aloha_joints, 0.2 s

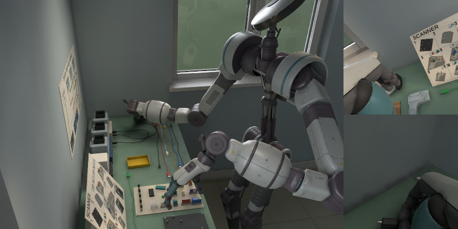R joints 20 19 44 68 -37 -91 128, 351 -850 731, 13 -40 -91, -97 -23 -4, 0, tips 20 48 132, 28 65 135, 9 56 78. L joints 42 57 -38 123 41 -81 48, 604 274 1052, 0 0 -100, -100 0 0, 119, tips 21 14 152, 30 -130 154, 6 -130 154. Torso joints 569. Base. Camera 1069 1059 1911, -40 -78 -49, -89 46 1
[0.730, 0.995, -0.663, 2.144, 0.708, -1.411, 0.842, 1.00, 0.021, 0.014, 0.152, 0.030, -0.130, 0.154, 0.006, -0.130, 0.154, 0.348, 0.335, 0.764, 1.194, -0.654, -1.589, 2.232, 0.00, 0.020, 0.048, 0.132, 0.028, 0.065, 0.135, 0.009, 0.056, 0.078, 0.569, 0.000, 0.000, 0.000]

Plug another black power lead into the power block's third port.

[0.730, 0.995, -0.663, 2.144, 0.707, -1.411, 0.842, 1.00, 0.021, 0.013, 0.152, 0.030, -0.130, 0.154, 0.006, -0.130, 0.154, 0.345, 0.332, 0.756, 1.181, -0.651, -1.563, 2.230, 0.00, 0.024, 0.051, 0.131, 0.028, 0.063, 0.134, 0.009, 0.056, 0.081, 0.569, 0.000, 0.000, 0.000]
